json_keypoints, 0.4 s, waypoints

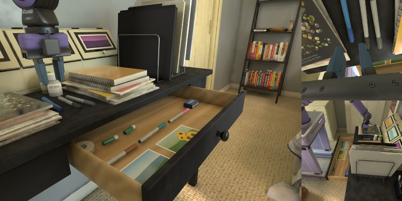R 934 -12 196, 0 0 -100, -11 -99 0, 28. Camera 448 196 299, 58 -73 -35, -79 -62 -2
{"arm": {"points": [933.5, -12.1, 315.6, 936.1, 12.2, 195.7, 931.0, -35.3, 195.5]}}

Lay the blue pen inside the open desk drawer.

{"arm": {"points": [970.9, -12.6, 275.8, 974.9, 7.8, 155.9, 970.7, -32.7, 155.8]}}
